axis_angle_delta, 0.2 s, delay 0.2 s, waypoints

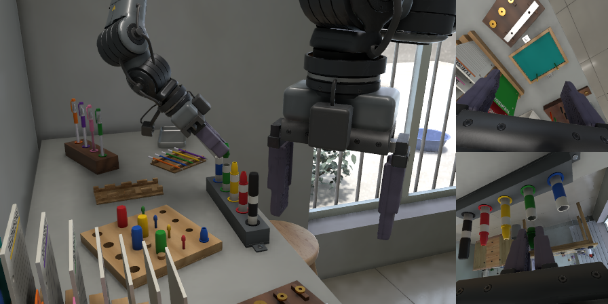R 73 -327 132, -33 59 -74, -87 -48 0, 13. L 463 -13 239, 0 0 -100, 0 100 0, 94. Base. Camera 860 63 442, -85 -40 -34, -43 90 1

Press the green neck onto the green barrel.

right position: -0.3 -0.1 -1.5; rotation: 0.84 0.53 0.07 4.2; gripper: 0.0
left position: 0.0 0.0 0.0
base: 0.0 0.0 0.0
